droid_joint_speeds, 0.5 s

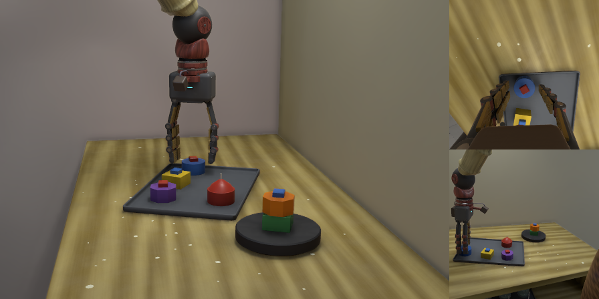R joints -35 48 26 69 0 37 -36, 586 396 907, 0 0 -100, 94 -33 0, 70. Torso joints 388. Camera 510 -791 1228, 12 96 -25, 99 -12 0

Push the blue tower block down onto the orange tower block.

[0.00, 0.02, 0.01, -0.01, -0.01, -0.02, 0.01, 0.79, 0.000]
